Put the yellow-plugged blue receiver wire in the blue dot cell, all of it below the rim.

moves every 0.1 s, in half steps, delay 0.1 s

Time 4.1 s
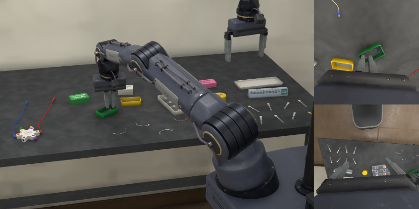C526 R570649647500600500406500466110e636579607 L456707679496598518402500478010e495633601

L502510499
L502510499
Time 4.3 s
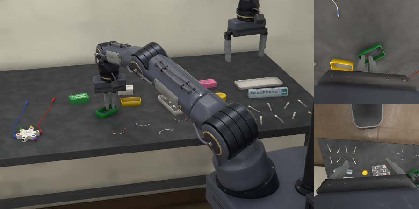C526 R570649647500600500406500466110e636579607 L456708679496598517402500478010e494634601

L502510499
L502510499
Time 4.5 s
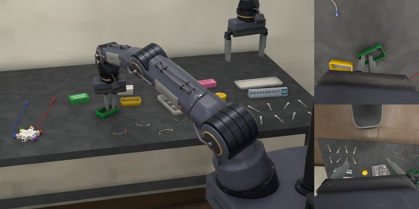C526 R570649647500600500406500466110e636579607 L456710680496598517402500478010e494635601

L502508499
hold
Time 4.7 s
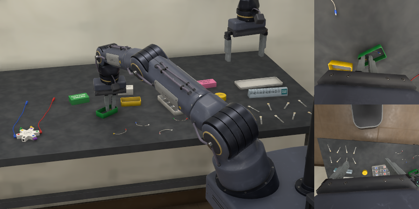C526 R570649647500600500406500466110e636579607 L456711680496598518402500478010e494635602

hold
hold
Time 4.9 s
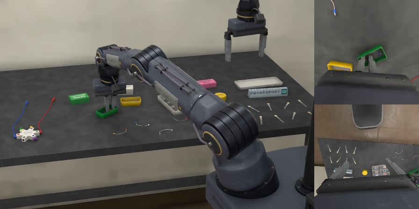C526 R570649647500600500406500466110e636579607 L456711680496598518402500478010e494636602

L503500497500500500490
hold
hold
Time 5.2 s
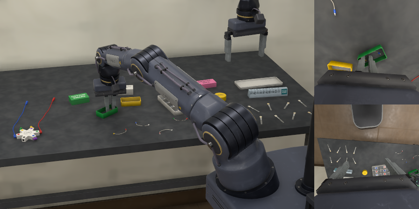C526 R570649647500600500406500466110e636579607 L456711680496598518402500478010e494636602

hold
hold
